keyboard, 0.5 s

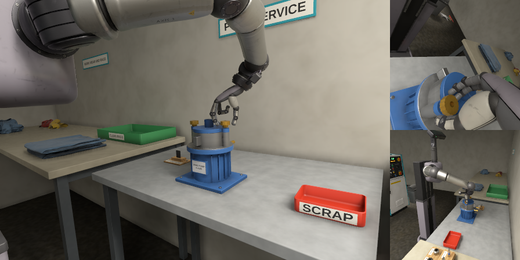R 91 90 711, 1 100 0, -97 1 26, 36, tips 13 15 105, 20 64 106, 5 64 106, -8 34 55. Base. Camera 292, -1 15 99, 100 5 0

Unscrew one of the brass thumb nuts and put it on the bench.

> d1 s1 e49
